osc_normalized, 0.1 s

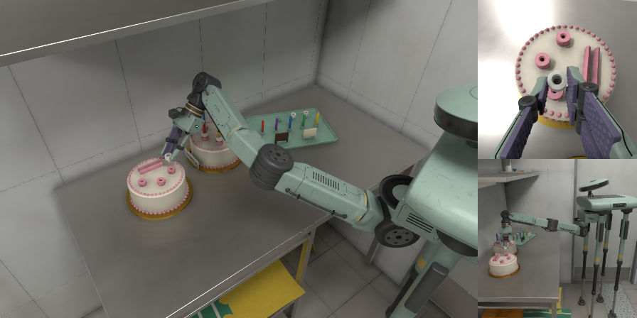R 886 197 161, 9 65 -75, 99 -13 0, 21. Base. Camera 174 712 897, 48 -57 -67, -77 -64 0

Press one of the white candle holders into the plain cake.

[-0.005, -0.001, -0.031, 0.000, 0.000, 0.000, 0.99, 0.000, 0.000, 0.000]
